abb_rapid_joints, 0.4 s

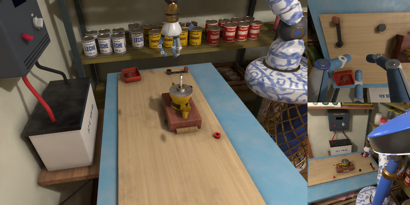R joints 18 34 10 83 -6 64 -65, 574 -101 175, 1 0 -100, 52 85 0, 39, tips 0 -28 147, 24 14 147, -24 14 147. Torso joints 554. Base. Camera 771 828 593, -9 -80 -60, -99 14 -5
MoveAbsJ [17.7,33.6,9.8,82.8,-6.1,63.7,-65.2], vmax, fine, tool0;
g_MoveTo 39.2;
Set_thumb [0.0,-27.9,146.8];
Set_index [23.5,13.9,146.8];
Set_middle [-24.0,13.8,146.9];
Set_torso [553.8];
Set_base [0.0,0.0,0.0];

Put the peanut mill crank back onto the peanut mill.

MoveAbsJ [24.5,40.4,8.5,82.4,-6.3,57.6,-72.5], vmax, fine, tool0;
g_MoveTo 39.8;
Set_index [23.4,13.9,146.9];
Set_middle [-24.3,13.8,147.0];
